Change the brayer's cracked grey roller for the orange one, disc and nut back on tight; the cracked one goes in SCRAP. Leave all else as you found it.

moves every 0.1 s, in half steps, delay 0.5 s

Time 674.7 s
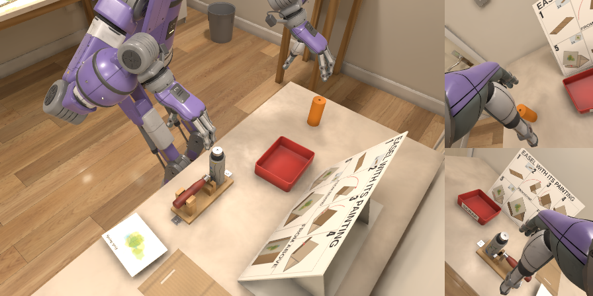C547 R482644401500600500590500457096t515488623i521606624m504606625r487607622e403641422 L561640459500600500410500543096t515512623i521394624m504394625r487393622e560605542

hold
B500498497
B498493488
B496485477
B494478466
B493472458
B491469452
B491467449
B491467448
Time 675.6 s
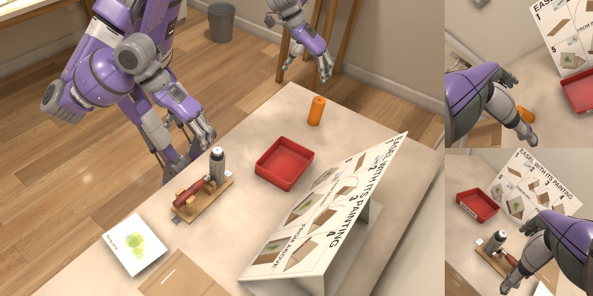C547 R479644399500600500589500455096t515488623i521606624m504606625r487607622e401641421 L559640456500600500411500545096t515512623i521394624m504394625r487393622e560605539

B491470453
B492473458
B494479467
B496486477
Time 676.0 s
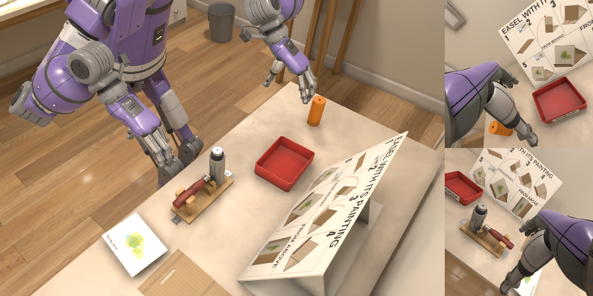C547 R455644387500600500583500444096t515488623i521606624m504606625r487607622e382641419 L542640433500600500417500556096t515512623i521394624m504394625r487393622e554605518

B498493489
hold
hold
hold
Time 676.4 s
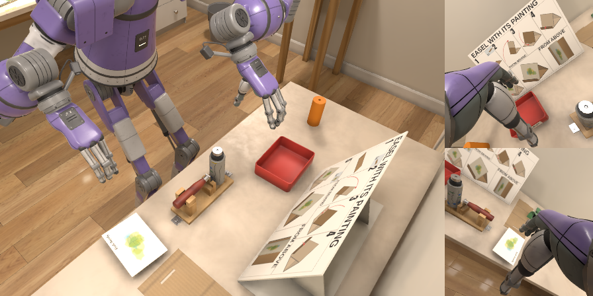C547 R428644378500600500575500433096t515488623i521606624m504606625r487607622e360641420 L520640411500600500425500567096t515512623i521394624m504394625r487393622e544605493

hold
hold
hold
Li499500500m500510500r500504501
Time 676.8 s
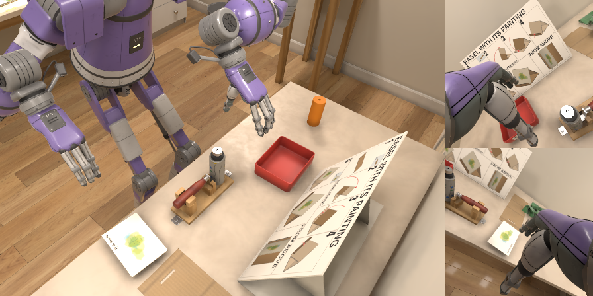C547 R423644376500600500573500431096t515488623i521606624m504606625r487607622e353641421 L515640408500600500427500569096t515512623i521394624m504394625r487393622e540605486

Li497500500m500534493r500524499
Li495500500m501555471r501558481
Li495500500m502550457r502560455
Lm502528461r503539449
hold
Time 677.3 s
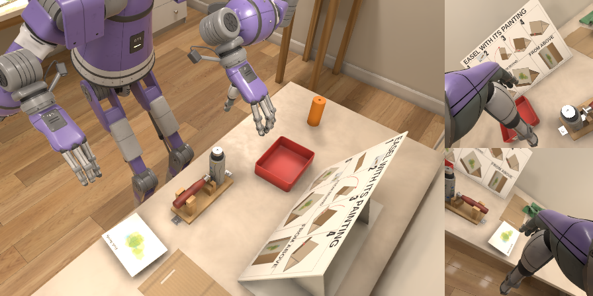C547 R423644376500600500573500431096t515488623i521606624m504606625r487607622e353641421 L515640408500600500427500569096t515512623i521394624m504394625r487393622e540605486

Lm501503492r501501488
Lm500500495r500500494
Lm500500496
hold
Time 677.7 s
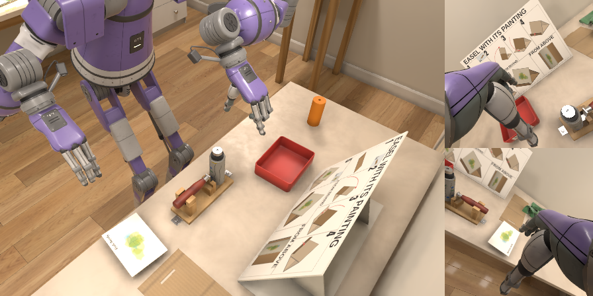C547 R422644376500600500573500431096t515488623i521606624m504606625r487607622e353641421 L515640408500600500427500569073t515512623i516395624m505453591r489456592e540605486

Lt500497501i500508502m500500499
L498502499497502503500t500492502i500514502
L497506500492504509500t500489501i500516501
L496510499489508517500t500489501i500512500
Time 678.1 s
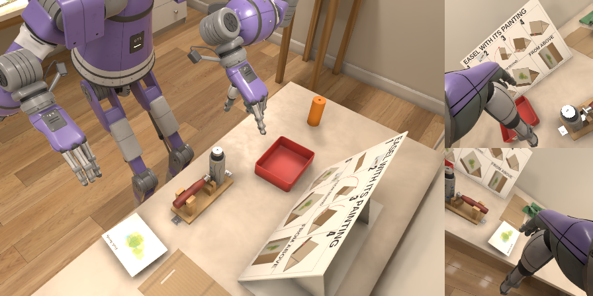C547 R422644376500600500573500431096t515488623i521606624m504606625r487607622e353641421 L515640408500600500427500569072t515512623i515395624m506457576r490460568e540605486

L494514498485510521500t500490500i500511500
L491518498482512524500t500490500i500511500
L491520498481514526500t500490500i500505500
L491522498479516527500t500490500i500505500
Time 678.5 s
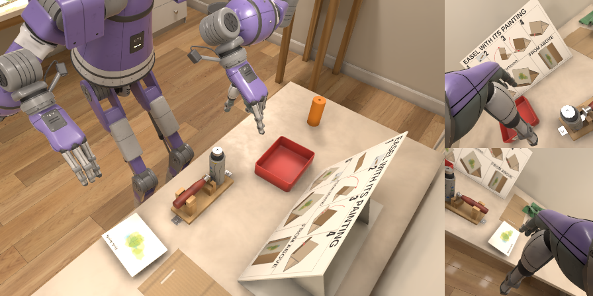C547 R422644376500600500573500431096t515488623i521606624m504606625r487607622e353641421 L515640407499600499428500569065t515510624i515402625m506457574r490460566e540605487

L491520498479514527500t500499500i500501500
L491520498479514527500t500489499i501516498m500500498r500499499
L490520497479514527500t500501500i500501500m500499500r500499500
L491522495478514529500t500497500m500500501e496528544
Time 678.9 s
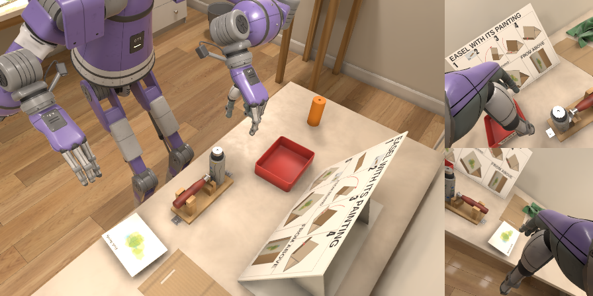C547 R422644376500600500573500431096t515488623i521606624m504606625r487607622e353641421 L513643407482598488434497575041t515494625i515420626m506457574r490460566e543613497

L493522496478514529500t499500500m500500501r500500501
L493520496481512526500t500498500
L493518496483510523500
L494514498489508517500t500499500
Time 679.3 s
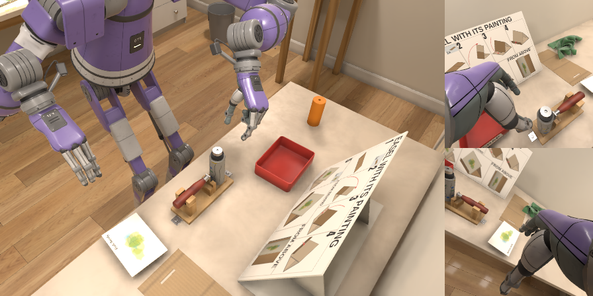C547 R422644376500600500573500431096t515488623i521606624m504606625r487607622e353641421 L510647406462590478443497582028t515485625i516429625m506457573r490460566e543620506

L498510499491506511500
L498504499
hold
hold
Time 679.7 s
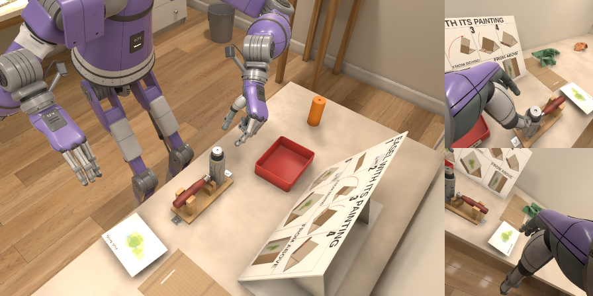C547 R423644376500600500573500431096t515488623i521606624m504606625r487607622e353641421 L508650404445578471451498587030t515485625i515423626m506456574r490459566e542624512

L491510498502496501500t500496499i500504499
L483518496502490501500t501484497i501516497m500500498r500500498
L475528489500488500500t500495500i500504500m500500499r500500499
L470532485499490502500t501486498i501513498m500500498r500500498
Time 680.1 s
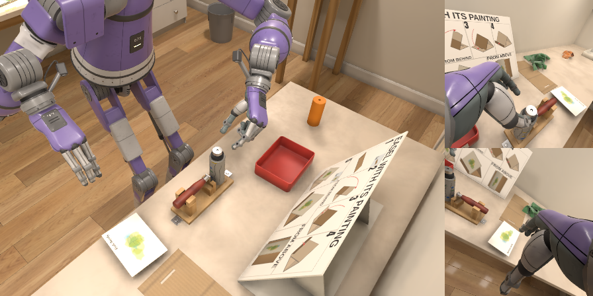C547 R422644376500600500573500431096t515488623i521606624m504606625r487607622e353641421 L507652404437571468455500589029t515484625i515423626m506456574r490460566e541627515

L472530487499494502500t499504501i499497501m500500501r500500501
L481524489t499499501i499502501
L490514494t499504501i499495501
Lt501489498i502511498m500500499r500500499
